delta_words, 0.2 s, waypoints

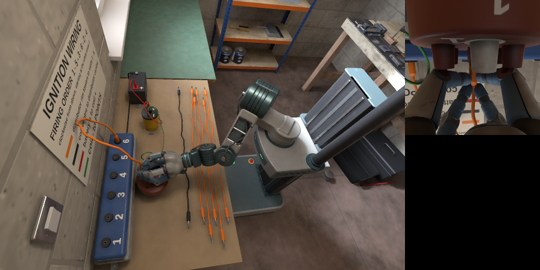R -128 748 310, -94 25 -21, -3 -69 -73, 10, tips 0 -15 155, 21 0 156, 0 14 158, -11 0 158. Base. Camera 1715, 11 83 55, 99 -14 0

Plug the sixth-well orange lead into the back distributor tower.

R left 2 down 13 tipaway 1 tipright 1 close 10t500522485i464500475m500458467r541500465 B500500500
